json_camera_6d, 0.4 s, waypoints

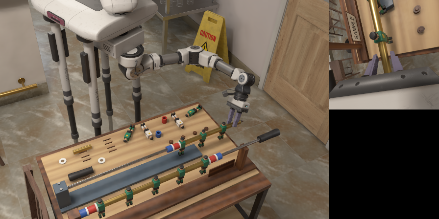R 329 66 1782, -26 94 22, -45 -32 83, 34. Base. Camera 1371, 4 -73 -68
{"arm": {"position": [0.329, 0.066, 1.782], "rotation": [-0.851, -0.116, -0.512, -0.455, -0.324, 0.830], "gripper": 0.034}, "base": [0.000, 0.000, 0.000]}

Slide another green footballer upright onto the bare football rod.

{"arm": {"position": [0.323, 0.019, 1.749], "rotation": [-0.858, -0.098, -0.503, -0.455, -0.309, 0.835], "gripper": 0.038}, "base": [0.000, 0.000, 0.000]}
